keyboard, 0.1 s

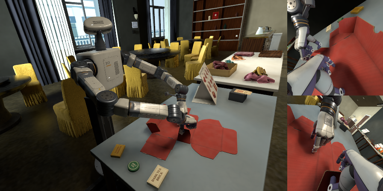R 211 550 702, 12 99 9, 79 -15 60, 26, tips 16 19 106, 16 76 108, 6 43 74, -10 40 66, -21 39 59. L 195 580 843, 1 100 -1, 24 1 97, 49, tips 15 -2 124, 15 -88 125, 6 -44 73, -9 -41 64, -21 -39 58. Base. Camera 597, -3 40 92, 100 8 0

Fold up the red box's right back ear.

R> d2 f7 w5 i1 l1 z2 L> x1
